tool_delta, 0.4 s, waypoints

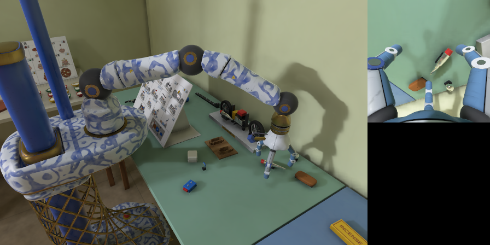R 307 626 676, 0 100 0, 52 0 85, 117, tips 0 -67 147, 58 34 147, -57 33 146. Base. Camera 674, -2 54 84, 100 3 0

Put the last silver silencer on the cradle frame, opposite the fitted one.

R499504528501499499499t500500500i500501500m500500500 B500500500
